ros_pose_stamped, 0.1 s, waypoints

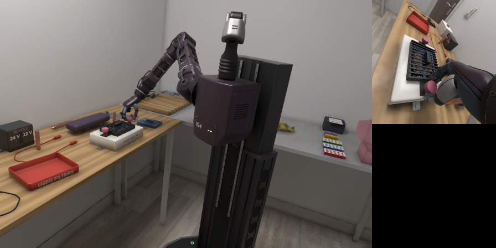R 162 -515 91, 0 0 -100, 100 -10 0, 32, tips 13 18 104, 20 62 105, 5 62 106, -8 34 56, -18 33 51. Base. Camera 712 639 543, -58 -74 -34, -80 59 11
pose: {position: {x: 0.1617, y: -0.5151, z: 0.0911}, orientation: {x: -0.740, y: -0.673, z: -0.002, w: 0.000}}
gripper: {position: 0.0320}
thumb: {thumb_x: 0.0128, thumb_y: 0.0176, thumb_z: 0.1045}
index: {index_x: 0.0195, index_y: 0.0619, index_z: 0.1054}
middle: {middle_x: 0.0051, middle_y: 0.0625, middle_z: 0.1055}
ring: {ring_x: -0.0084, ring_y: 0.0339, ring_z: 0.0559}
little: {little_x: -0.0180, little_y: 0.0329, little_z: 0.0505}
base: {forward: 0.0000, left: 0.0000, turn_left: 0.000}

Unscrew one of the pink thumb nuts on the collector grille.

pose: {position: {x: 0.1610, y: -0.5155, z: 0.0891}, orientation: {x: -0.740, y: -0.673, z: 0.001, w: -0.001}}
gripper: {position: 0.0249}
thumb: {thumb_x: 0.0129, thumb_y: 0.0212, thumb_z: 0.1044}
index: {index_x: 0.0195, index_y: 0.0589, index_z: 0.1050}
middle: {middle_x: 0.0051, middle_y: 0.0595, middle_z: 0.1056}
ring: {ring_x: -0.0082, ring_y: 0.0340, ring_z: 0.0555}
little: {little_x: -0.0178, little_y: 0.0330, little_z: 0.0508}
base: {forward: -0.0001, left: 0.0000, turn_left: -0.001}
